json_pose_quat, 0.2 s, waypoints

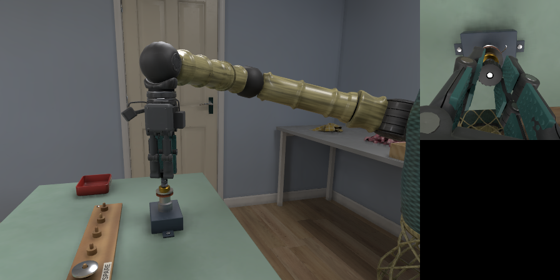R 866 -133 133, 0 -1 -100, -36 -93 1, 24. Camera 931 462 313, -28 -94 -19, -96 28 0
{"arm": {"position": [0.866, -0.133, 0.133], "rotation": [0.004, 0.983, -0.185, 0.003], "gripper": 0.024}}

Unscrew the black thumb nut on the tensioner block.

{"arm": {"position": [0.866, -0.133, 0.134], "rotation": [0.003, 0.999, 0.032, -0.001], "gripper": 0.015}}
